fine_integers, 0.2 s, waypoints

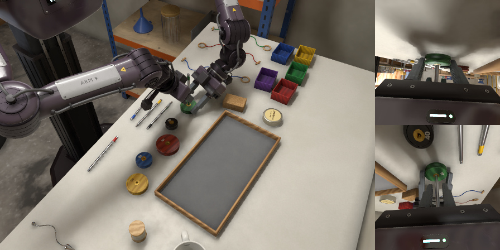R 420 125 859, 8 56 -82, -99 15 0, 20. L 423 133 819, -28 -75 -60, 94 -34 0, 54. Camera 846 -446 1571, -38 52 -77, 81 59 0
41982,12544,85943,-17172,19955,5388,2003,42253,13291,81863,19886,13908,-9988,5410

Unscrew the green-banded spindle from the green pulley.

41742,12744,85840,-11682,22996,3683,2003,42350,13256,81857,19829,13975,-9932,4455
